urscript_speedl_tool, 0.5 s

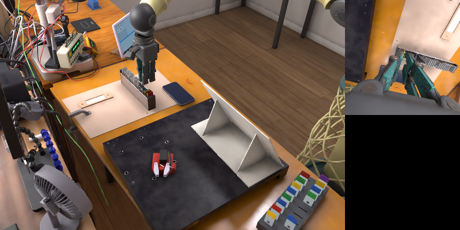R -98 680 965, 0 100 0, -57 0 82, 12. Base. Camera 824, 0 67 74, 100 1 0

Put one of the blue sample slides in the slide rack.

speedl(in_tool([0.045, -0.185, -0.075, 0.00, 0.00, 0.26]), a=5)
rq_move(228)
set_base([0.000, 0.000, 0.000])
